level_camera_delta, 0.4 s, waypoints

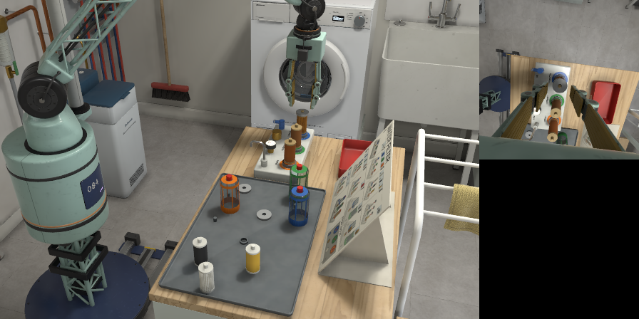R 209 848 1649, -1 100 -1, 96 1 -30, 62. Base. Camera 1035, -1 55 83, 100 2 0

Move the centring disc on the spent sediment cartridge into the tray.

R503530502501500499500 B500500500
